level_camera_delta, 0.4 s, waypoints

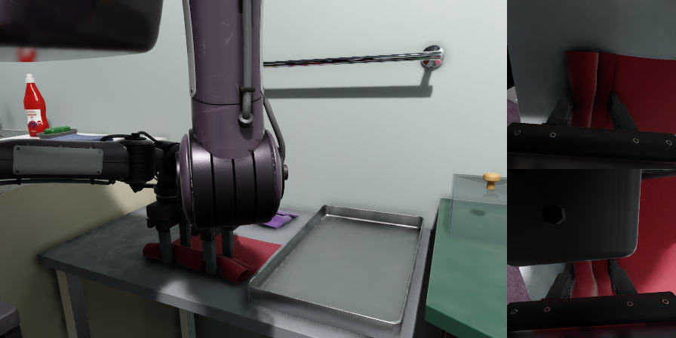R -84 366 695, 0 100 0, 47 1 88, 50. L -182 367 748, -1 100 0, 47 1 88, 50. Base. Camera 1104, -1 25 97, 100 4 0

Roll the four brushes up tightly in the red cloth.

R501502502501499499497 L501501500501501499494 B500500500
